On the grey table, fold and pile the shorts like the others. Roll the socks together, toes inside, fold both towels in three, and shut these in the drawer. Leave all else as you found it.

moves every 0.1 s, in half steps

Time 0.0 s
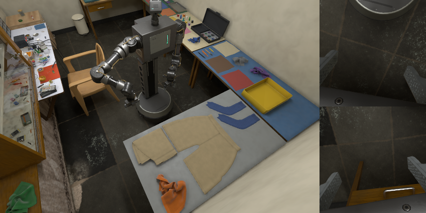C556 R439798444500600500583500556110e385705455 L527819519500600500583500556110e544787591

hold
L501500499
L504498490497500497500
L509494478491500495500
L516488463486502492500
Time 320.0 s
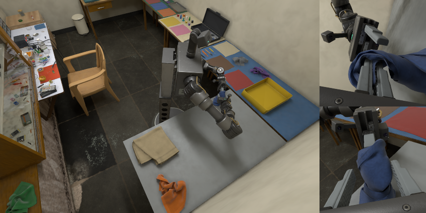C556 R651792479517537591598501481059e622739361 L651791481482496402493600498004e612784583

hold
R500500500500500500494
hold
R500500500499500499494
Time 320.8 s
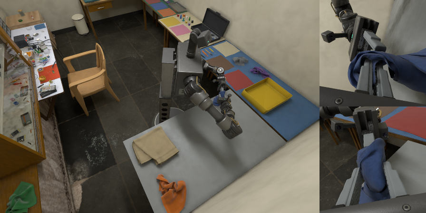C556 R651792479517537591598500481036e622739361 L651791481481496402493600498004e612784583

hold
R499500501500498500494
hold
R499498501500500500494
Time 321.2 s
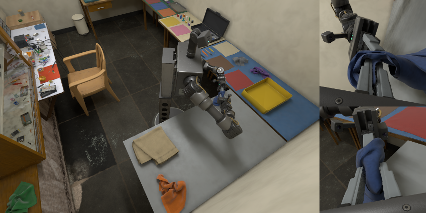C556 R651792479517537591598500481025e622739361 L651791481481496402493600498004e612784583

hold
R497498503501500501494
R497500503
R496500504500498500494
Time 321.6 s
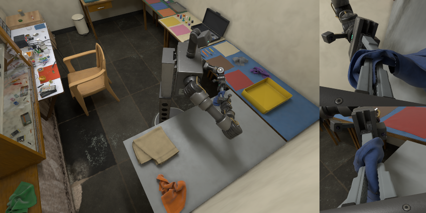C556 R651792479518537591598500480017e622739360 L651791481481496402493600497004e612784583

hold
R495500506500498500495
hold
hold
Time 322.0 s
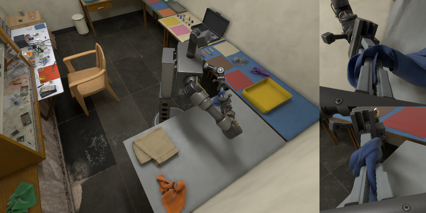C556 R651792478519538591598500480012e622739360 L651791481481496402493600498004e612784583

hold
R493498504501496501496
hold
L504498496500498500506
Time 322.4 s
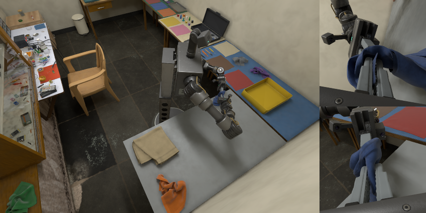C556 R651792478518537591598500480011e622739360 L651791481480496402493600498004e612784583

R493500507
R493500507500498500497
L506500497
hold
R492500506500496500497
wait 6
L506498497500496500515
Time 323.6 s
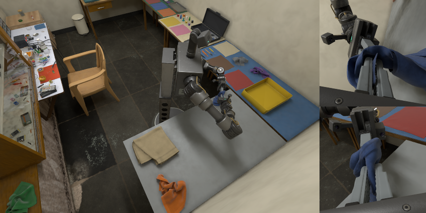C556 R651792478518538591598500480010e622739360 L651791481480496402493600498004e612784583

hold
hold
R493500504501496501497
hold
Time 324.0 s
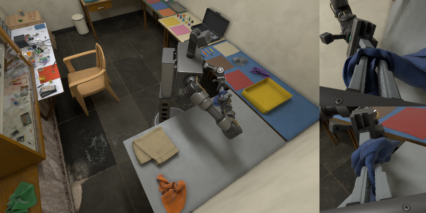C556 R652792478519537591598500480009e622739360 L650791481480497402492600498018e611784584

hold
R490504505499496501497
R489504503 L509496503
R487504502 L513496512
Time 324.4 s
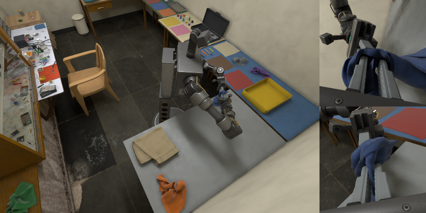C556 R652792478519537591598500480008e622739360 L650791482480497402492600498019e611784584

R487502496 L518498525500496500500
R488500492500494500500 L521498539500494500500
R500492489 L517500546500496497500
R505488491 L519500550498498493500
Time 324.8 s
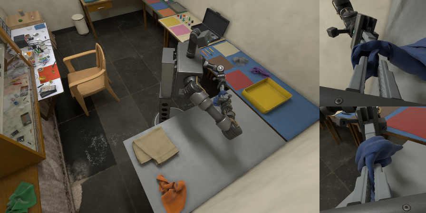C556 R650791477516537591598500482007e621738359 L654791489483497402494600498019e611782588

R510480493 L521498550497500489500
R510474493 L520498546498500487500
R508470491 L518496533497500486500
R505468491501498501500 L515494522495498482500
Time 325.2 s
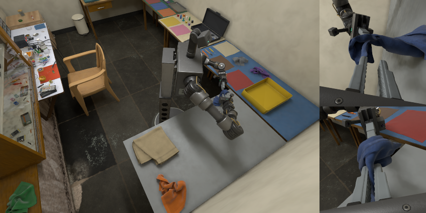C556 R652787475516537591598500483007e621735357 L658791497483497402502600496019e614778593

R504466493503498500500 L512494511495498479500
R504464493506500500500 L512494508495498476500
R501458493 L510494507495500473500
R501456493504500498500e497474489 L509492505493500472500
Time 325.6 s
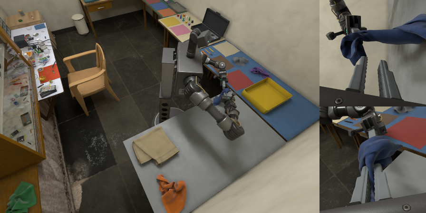C556 R653778474516534593599500483007e620731355 L660789499483496402521597492019e615776595

R500452494504500498500 L509492505493500472500
R500452494506500500500 L507492504494498475500
R498450493506500500500 L507492504494498475500
R498448493 L506492503495498473500
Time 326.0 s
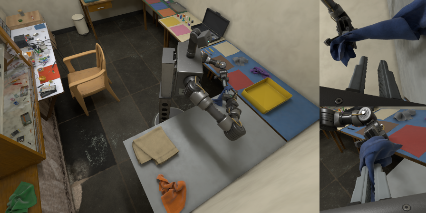C556 R653768472516531594598501483007e619726352 L662788500483495402539591488019e617774596

R498448493504500498500 L506492503495498473500
R500446494504500498500 L506492503495500473500
R501446496506498500500 L506494503495500473500
R501448496506498500500 L504494501492498473500
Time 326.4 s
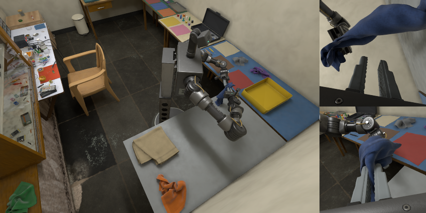C556 R653758471516528595599501483007e617721350 L663786501483495402556582486019e618772597

R500448494504500498500e494472492 L501496501494498475500
R498448496504500498500e496470493 L500496500495498473500
R500450497504500498500 L500496500495500473500
R503452497506500500500 L500500500495500473500
